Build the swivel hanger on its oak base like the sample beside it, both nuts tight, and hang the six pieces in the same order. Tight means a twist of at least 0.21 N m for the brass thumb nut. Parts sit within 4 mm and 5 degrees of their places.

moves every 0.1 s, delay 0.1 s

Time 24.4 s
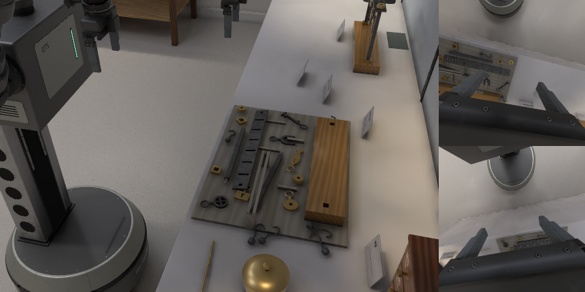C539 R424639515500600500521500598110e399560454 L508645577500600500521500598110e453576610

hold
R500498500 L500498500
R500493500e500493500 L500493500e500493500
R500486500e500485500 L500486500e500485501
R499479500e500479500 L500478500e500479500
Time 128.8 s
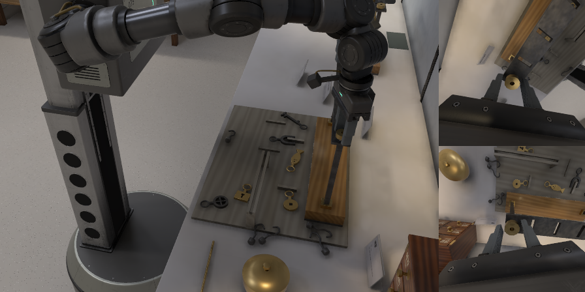C539 R569654455500600500478500597039e505575453 L591654545500600500402500478039e533578573

R500500500500440500500e500501500 L500500500501440500500e500501498
R500500500500440500500e500500501 L500500500500440500500e500500500
R500499500500440500500e500500501 L500500500500440499500e500500501
R500499500500440500500e500500501 L500499500500440499500e500500500
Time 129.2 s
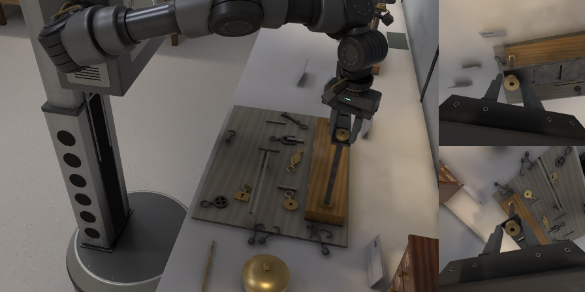C539 R569654455500600500413500549039e505575453 L591654545500600500450500413039e534580572

R500500500500440500500e500500500 L499499500500440500500e500500500
R500500500500440500500e500500500 L500500500500440500500e500499500
R500500500500440500500e500500499 L500501500500440500500e500500500
R500500500500440500500e500500499 L500500500500440500500e500501500
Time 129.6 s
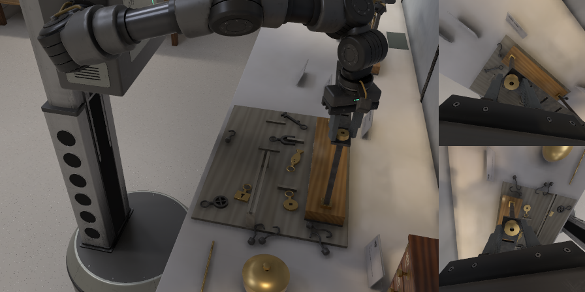C539 R569654455500600500405500468039e505575453 L591654545500600500531500405039e534580572

R500500500500440500500e500500500 L499500500500440500500e500502500
R500500500500440500500e500500500 L500500500500440500500e500500500
R500500500500440500500e500500500 L500500500500440500500e500499500
R500500500500440500500e500500499 L500499500500440500500e499500500
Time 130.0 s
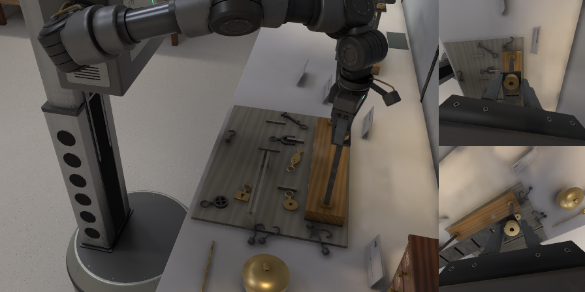C539 R569654455500600500459500409039e505575453 L591655545500600500591500459039e534580572

R500500500500439500500e500500499 L499500500500440500500e499501500
R500499500500440500500e500500499 L499500500500440500500e499500500
R500499500500440500500e500500500 L500500500500440500500e500500500
R500500500500440500500e500500500 L500499500500440499500e501501500
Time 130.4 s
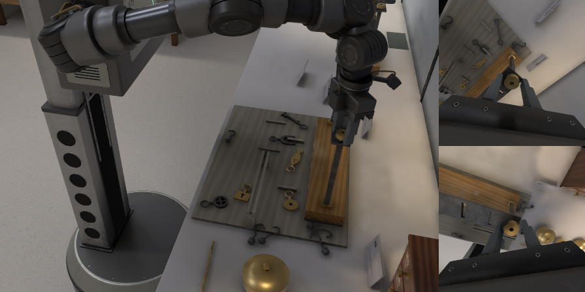C539 R569654455500600500541500409039e505575453 L591654545500600500592500540039e534580572

R499500500500440500500e500501500 L500500500500440499500e501499500
R499500500500440500500e500501500 L500500500500440500500e501499500
R500500500500440501500 L500500501500440500500e500501499
R500500500500444501494e499497501 L499499500500444500494e500505497
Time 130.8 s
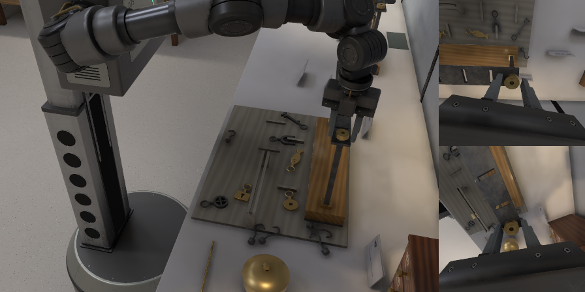C539 R569654455500600500595500469039e505575453 L591654545500600500531499595039e534580572

R500500500500463500500 L499500500500463500500
R499500500501484500494 L500500500500484500494
R500500500500497500494
R500500500500504500500 L500500500500504500494
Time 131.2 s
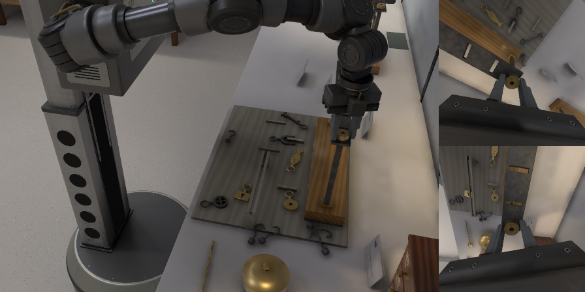C539 R569654455500600500599500513028e505574453 L591654545500600501488499599028e534582571

R500500500500524500494 L500500500500524500500
R500500501500545500500 L500500500500545500494e498486508
R500500500500558500494 L499500500500558500500
R500500500500560500500 L499500500500560500500e499491505
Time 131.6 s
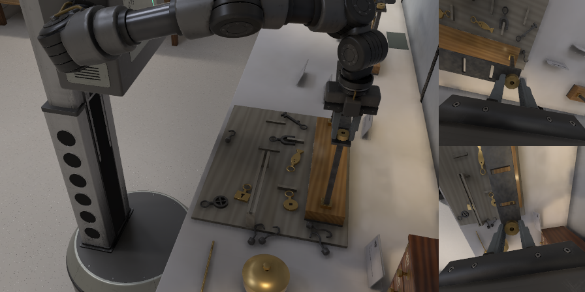C539 R569654455500600500596500472028e506576453 L591654545500600501529499596028e533579572

R499500500500560500500e501504499 L500500500500560501500
R500500500500560500500e499499499 L500500500500560501500e500500499
R499500500500559500500e499498499 L499500501500559500500e501500500
R500499500500560500500e500499500 L500500501500560500500e501502501
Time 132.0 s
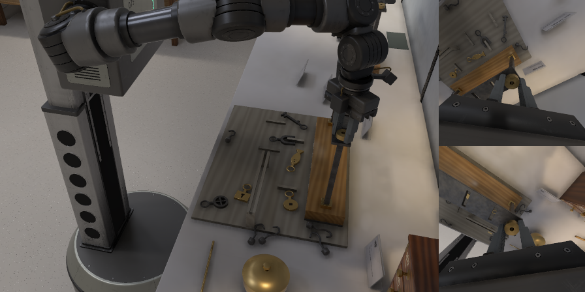C539 R569654455500600500544500410028e507578453 L591654545500600500590500543028e533576573

R500499500500560500500e500499500 L500500501500560500500e500501499
R500499500500561500500e500499500 L500500500500561500500e500500499
R499499500499561500500e500500500 L500500500500560500500e500500500
R500499500499561500500e500499500 L500500500500561500500e499499500
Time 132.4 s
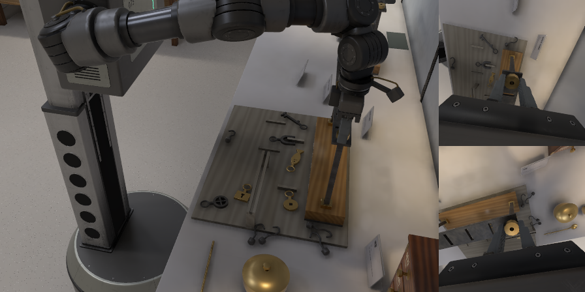C539 R569654455500600500463500407028e506578453 L591654545500600500593500463028e533577574

R500499500500560500500e500499500 L500500500500561500500e499499500
R500499500500560500500e500499500 L500500500500560500500e499500500
R500499500500561500500e500500500 L500500500500560500500e500501500
R499499500500560500500e500499500 L500500500500560500500e500501500
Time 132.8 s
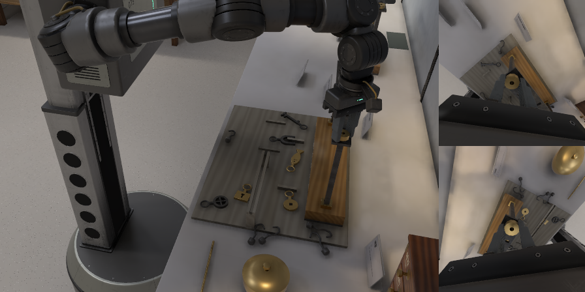C539 R569654455500600500406500465027e506578453 L591654545500600500534500406028e533576574

R499499500500560500500e500499500 L500500500500561500500e500500500
R500499500500560500500e500500500 L500499500500561500500e500500500
R500499500500560500500e501501501 L500499500500560500500e500501500
R500499501500561500500e500500501 L500499500500560500500e500500501
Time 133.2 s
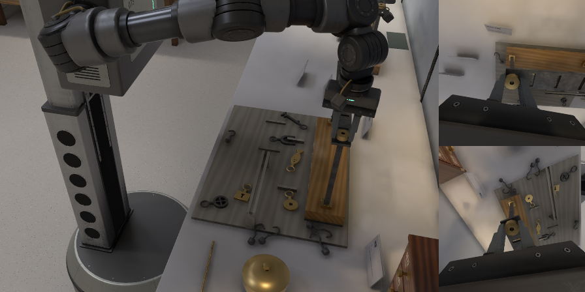C539 R569654454500600500411500546027e506578453 L591654545500600500453500412028e533576574

R499499501500560500500e500500500 L499499500500560500500e500499501
R499499500500561500500e500499500 L499499500500561500500e500500501
R499499500500560500500e500499500 L499499500500560500500e500500500
R499499500500561500500e500499500 L500499500500560500500e500500500
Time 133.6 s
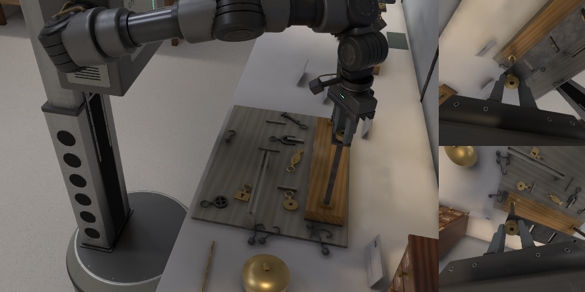C539 R569655454500600500474500597027e507578453 L591655545500600500403500475027e533577574

R499499500500560500500 L500499500500560500500e500499501
R499499500500556500500e501502500 L500499500500556500500
R500499500500538500500 L499499500500538500500
L499499500500516500500
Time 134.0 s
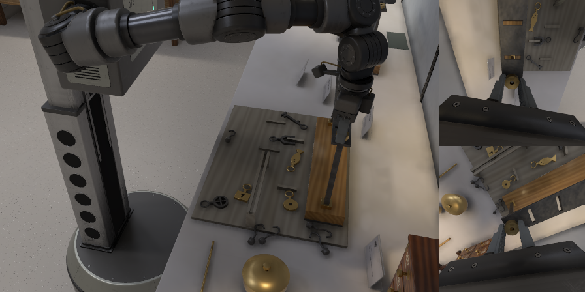C539 R569655454500600500551500586027e507579453 L591655545500600500414500551027e533576574

hold
hold
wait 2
R499498500
L499498500
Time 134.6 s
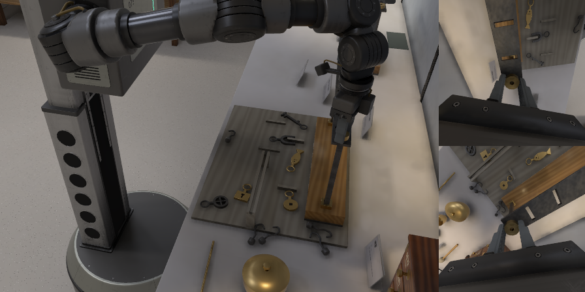C539 R569655454500600500556500583027e507579453 L591655545500600500418500557027e533575574

hold
hold
R499498500500501500511 L499498500500500500511
R499498500500497500500 L499498500500497500500
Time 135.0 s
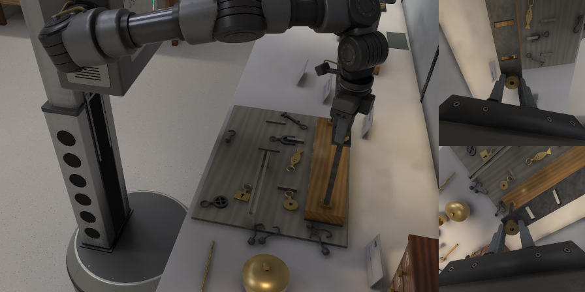C539 R569655454500600500556500583027e507579453 L591655545500600500418500557027e533575574

R499498500500477500500 L499498500500477500500
R499498501500455500500 L499499500500455500500
R500500500500443500500 L500501500500443500500
R500501500500440500500 L500501500500440500500
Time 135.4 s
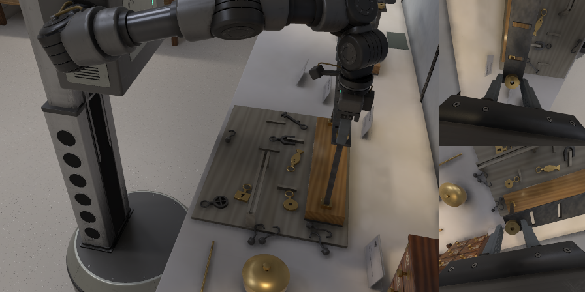C539 R569654455500600500520500598038e506578453 L591654545500600500402500520038e533576574

R500500500500440500500e497494498 L500501500500440500500e501506498
R499500500500440500500e499498499 L499500500500440500500e500501500
R500499500500440500500e500500499 L499499501500440500500e499499501
R500499500500440500500e500500499 L499499500500440500500e499500500
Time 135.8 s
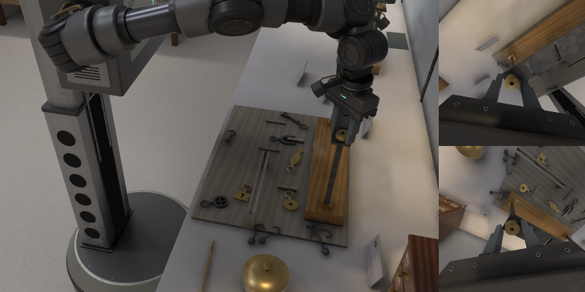C539 R569654454500600500441500581038e505575453 L591654545500600500419500442038e534580572

R500499500500439500500e500500499 L500500500500439500500e499499500
R500500500500440500500e500500499 L500500500500440500500e499500499
R500500500500440500500e500500500 L500500500500440499500e500499500
R500500500500439500500e500500500 L499500500500439499500e500499500
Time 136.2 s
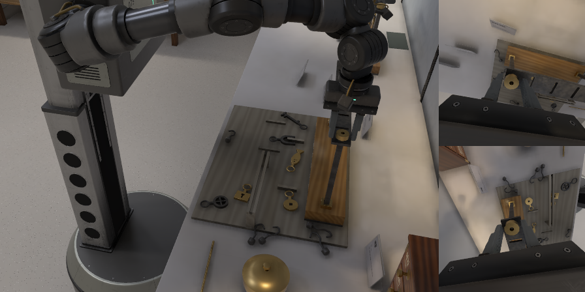C539 R569654455500600500401500510038e505575453 L591654545500600500489500401038e534580572

R500500500500440500500e500500500 L499500500500440500500e500499500
R500500500500440500500e500500500 L500499501500440500500e500500498
R500500500500440500500e500500500 L500499500500440500500e500500499
R500500500500440500500e500500499 L500500500500440500500e499500500
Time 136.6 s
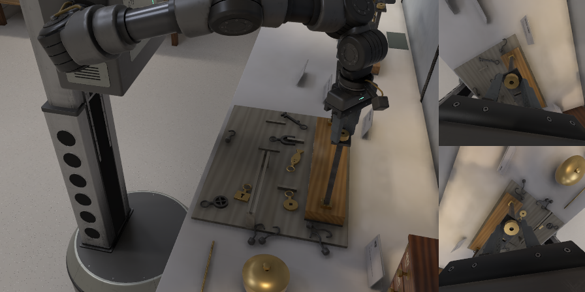C539 R569654454500600500426500433038e505575453 L591654545500600500567500425038e534579572

R500499500500440500500e500500499 L500500500500440500500e499500500
R500499500500440500500e500500499 L500500500500440500500e499500500
R499500500500440500500e500500500 L499500500500440500500e500500500
R499500500500440500500e500500500 L499500500500440500500e501500500
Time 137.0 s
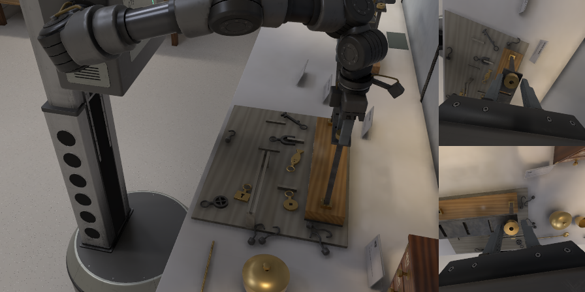C539 R569654455500600500499500400038e505575453 L591654545500600500600500499038e534579572

R500499500500439500500e500500500 L500499500500439500500e500501500
R500499500500440500500e500500500 L500500500500440500500e500499500
R500500500500439500500e500500500 L500500500500439500500e500499500
R500500500500440500500e500499500 L500500500500440500500e500500500
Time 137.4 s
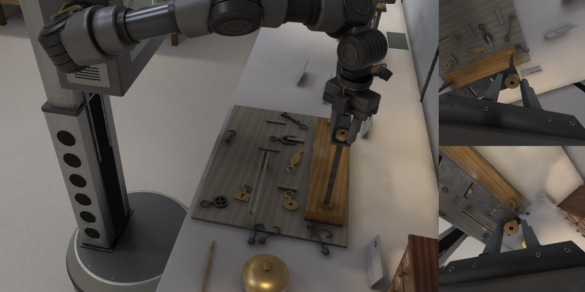C539 R569654454500600500574500432038e505575453 L591654545500600500568500573038e533580572

R499500500500440501500e500498501 L500500500500440500500e500501500
R499500501500444501494 L499500500500444500494
R500500501500462500500 L500499500500462499500
R500500500501484500494 L500500500500484500494
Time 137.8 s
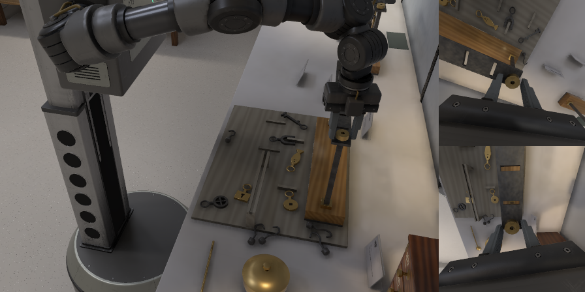C539 R569654455500600499600500505033e505574453 L591654545500600500496500600036e534580572

R500500499501497500494 L500500501500497500494
R500500499500504500500 L499500500500504500500
R500500500499524500494 L500500500500524500494
R500500500500545500500 L500500500500545500500e498487506
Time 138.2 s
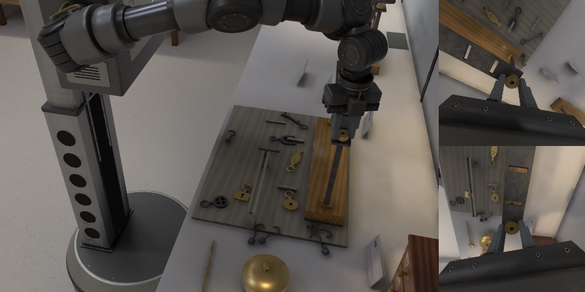C539 R569654454500600500600500507028e505573453 L591654545500600500494500600028e534581572

R500500500500557500494 L500500500500557500494
R500500500500560500500 L499500500500560500500e498490504
R500500500500560500500e502507501 L499500501501560500500e499497500
R500500500500560500500e500501499 L500500501500560500500e500499499
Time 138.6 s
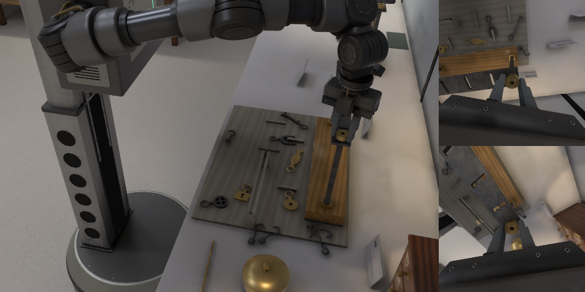C539 R569654455500600500576500435028e506577453 L591654545500600500566500575028e533577574

R499500500499560500500e500499499 L500500500500560500500e500500499
R499500500499561500500e500500500 L500500500500560500500e500500499
R500500500500560500500e500501500 L500500500500560500500e500500499
R500500500500560500500e501501501 L500500500500561500500e500500499
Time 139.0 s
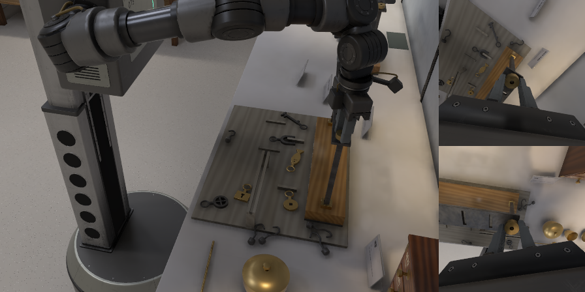C539 R569654455500600500503500400028e506578453 L591654545500600500600500503028e533576574

R500500500500560500500e501501501 L500500500500560500500e500500499
R500500500500560500500e500500500 L500500500500560500500e500500500
R500500500500560500500e500500500 L500500500500560500500e500499500
R500500500500560500500e500499500 L500499500500560500500e500500500
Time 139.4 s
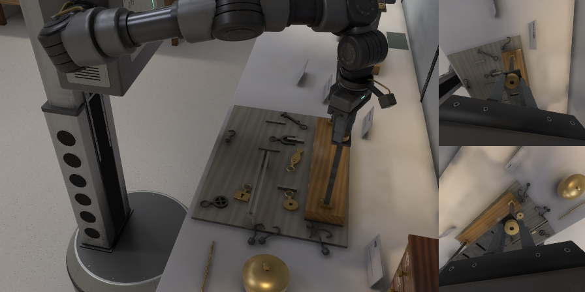C539 R569654455500600500428500430028e506578453 L591654545500600500569500428028e533576574

R500499500500560500500e500499500 L500499500500560500500e500501500
R499499500500560500500e500499500 L500499500500560500500e500500500
R499499500500560500500e500500500 L500499500500560500500e500499500
R499499499500560500500e500499500 L500499500500560500500e500500500
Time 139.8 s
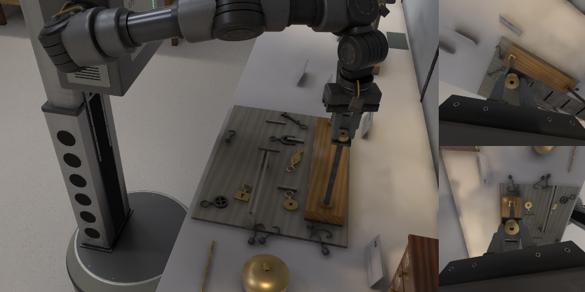C539 R569654455500600500400500507028e506578453 L591654545500600500493500400028e533577574

R499499500500560500500e500499501 L499499500500560500500e500500500
R499499500500561500500e500499501 L499499500500561500500e500499501
R499499500499560500500e500499501 L500499500500560500500e500499501
R500499500500560500500e500499501 L500499499500560500500e500500500
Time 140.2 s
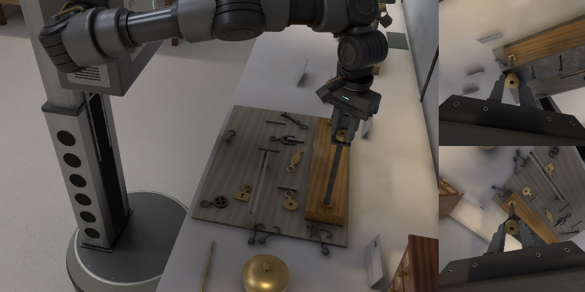C539 R569654455500600500438500578028e506578453 L591654545500600500421500439028e533576574

R500499500500560500500e500501501 L500499499500560500500e500500500
R499499500500561500500e500502500 L499499499500561500500e500499501
R499499500500560500500e500501500 L499499500500560500500e500497502
R499499500500556500500 L499499500500556500500
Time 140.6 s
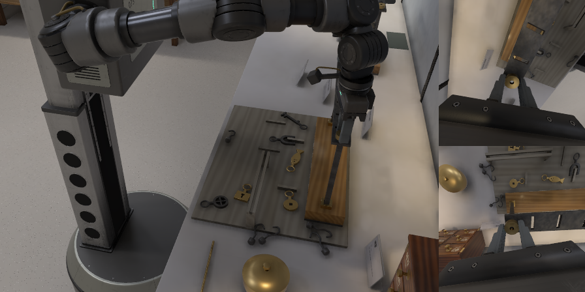C539 R569654455500600500517500599028e507578453 L591654545500600501402500518028e533576573

R500499500500537500500 L500499500500537500500
hold
hold
R499499500 L499499500
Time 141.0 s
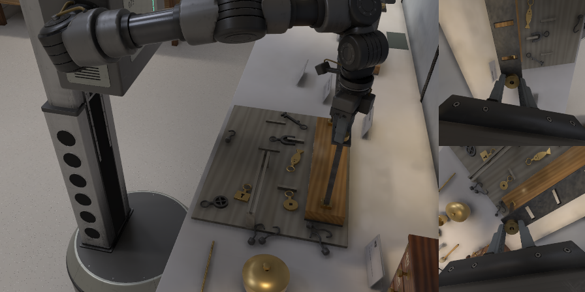C539 R569654454500600500556500583027e507580454 L591654545500600501418500557028e532574574

hold
hold
hold
R500499500500501500511 L500499500500501500511
R500499500500497500500 L500499500500497500500
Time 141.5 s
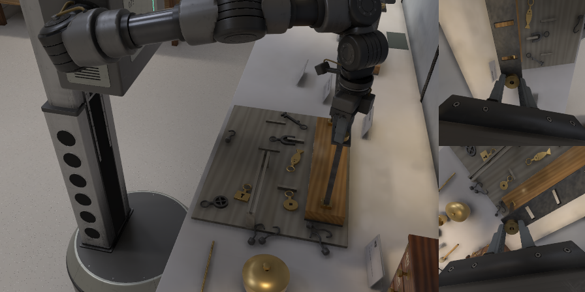C539 R569654454500600500556500583027e507580453 L591654545500600501418500557028e532574574

R499499500500477500500 L499499500500477500500
R499500500500456500500e495487497 L499499500500456500500
R499500500500444500500 L500500500500443500500
R499500500500440500500 L500500500500440500500
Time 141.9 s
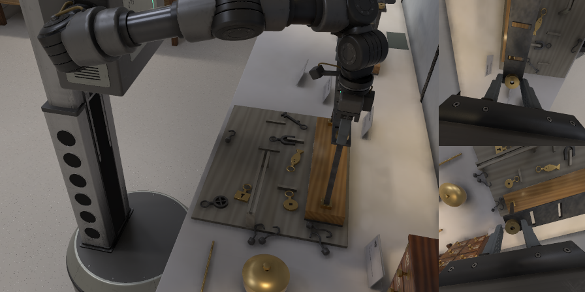C539 R569654454500600500520500598038e506578453 L591654545500600501402500521039e533576573

R500500500500440500500e498495499 L500500500500441500500e501507499
R500500500500440500500e500501499 L499500500500441499500e501501502
R500499500500440500500e501502500 L500500501500440499500e500499502
R500499500500441500500e500500500 L500500500500440500500e500500500
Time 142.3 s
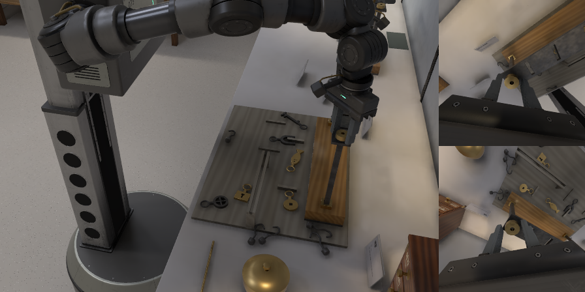C539 R569654454500600500441500581038e505575453 L591654545500600500419500442039e534579572

R500500500500440500500e500500500 L500500500500440500500e500500500
R500500500500440500500e500500500 L500499500500440500500e500500500
R500500500500439500500e500500500 L500500500500439500500e500501500
R500499500500440500500e500500500 L500500500500440500500e500499501
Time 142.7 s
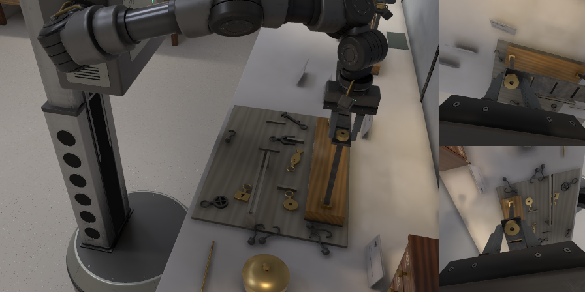C539 R569654454500600500401500510038e505575453 L591654545500600500489500401039e534580572

R500499501500440500500e500500500 L499500500500441500500e500499501
R499500500500440500500e500500500 L499499500500440500500e500500500
R499500500500440500500e500500500 L500499500500440499500e500501499
R500500500500440500500e500500500 L500500500501440499500e500500500
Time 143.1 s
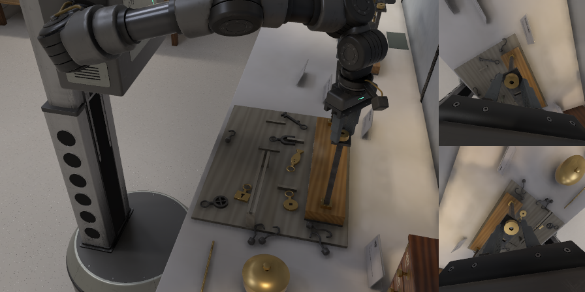C539 R569654455500600500426500433038e505575453 L591654545500600500566500425039e534580573

R500499500500440500500e500500500 L500500500500440500500e500499500
R500500500500440500500e500500500 L499500501500439500500e500500499
R500500500500440500500e500500500 L500500500500440500500e500500500
R500500500500440500500e500500500 L500500500500440500500e500499500
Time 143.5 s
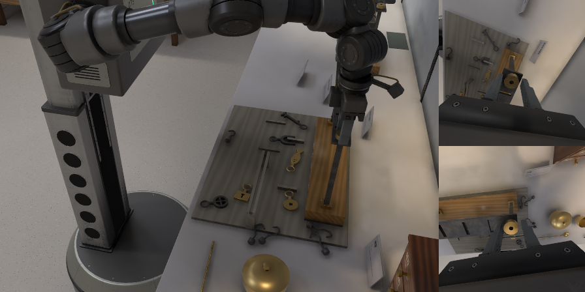C539 R569654454500600500499500400038e505575453 L591654545500600501600500499039e534580572

R500500500500440500500e500500500 L500499500500440500500e500500500
R499500500501440500500e500500500 L499500500500440500500e501502500
R500499500501440500500e500500500 L500500500500440500500e500500501
R500499500500440500500e500499501 L500500500500440500500e500499501
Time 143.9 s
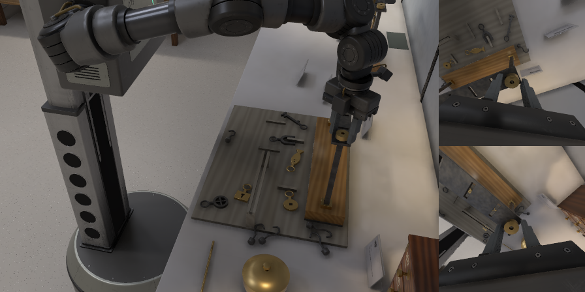C539 R569654454500600500574500432038e505575453 L591654545500600500568500573039e534580572

R500500500500440500500e500498501 L500499500500440499500e500499501
R500500500500443500494 L499500500500443500494
R500500500500463500500 L500500500500463500500e500503499
R499500501500484500494 L500500500500485500494
